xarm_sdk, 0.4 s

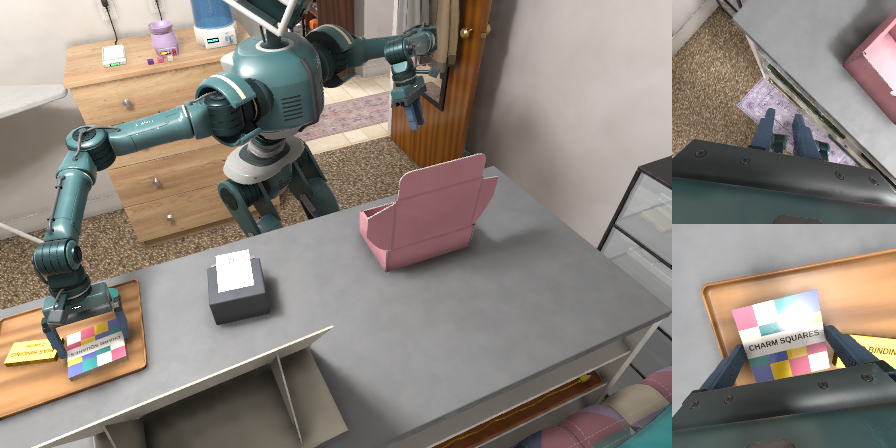R 156 -755 29, 16 -16 -97, -46 -88 7, 110. L 373 199 161, 37 0 -93, 0 -100 0, 26. Base. Camera 895 -859 805, -47 59 -66, 80 60 -3
right.set_servo_cartesian([156.3, -755.1, 29.1, 175.7, -12.5, -26.8])
right.set_gripper_position(850)
left.set_servo_cartesian([372.9, 199.4, 160.9, -179.9, -22.0, -0.2])
left.set_gripper_position(198)
base.move(0.0, 0.0, 0.0)

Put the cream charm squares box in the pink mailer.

right.set_servo_cartesian([154.0, -759.3, 23.8, 178.5, -12.5, -27.4])
left.set_servo_cartesian([372.9, 199.3, 160.9, -179.9, -22.0, -0.2])
